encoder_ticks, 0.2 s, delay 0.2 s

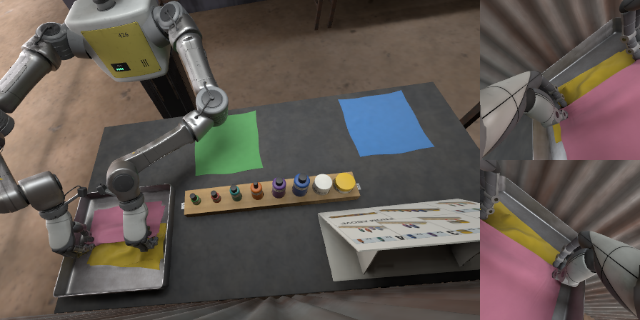R joints 84 39 -76 62 -114 59 -132, 807 -104 35, 0 0 -100, 100 0 0, 5, tips 17 40 134, 25 61 135, 6 62 135, -12 61 131. L joints 70 33 -62 81 43 -74 62, 807 92 34, 0 0 -100, -100 0 0, 6, tips 17 -39 134, 25 -62 135, 6 -62 135, -11 -61 131. Torso joints 632. Base. Camera 989 464 759, -50 -7 -86, 7 99 -12
3001,2489,1182,2758,746,2722,551,5,17,40,134,25,61,135,6,62,135,-12,61,131,2841,2424,1347,2973,2538,1204,2753,6,17,-39,134,25,-62,135,6,-62,135,-11,-61,131,632,0,0,2048

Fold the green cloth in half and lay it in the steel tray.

3001,2487,1183,2753,746,2721,548,13,16,36,134,25,65,135,6,65,135,-12,66,131,2843,2423,1348,2969,2540,1205,2751,13,17,-36,134,25,-65,135,6,-65,135,-11,-65,131,632,0,0,2048
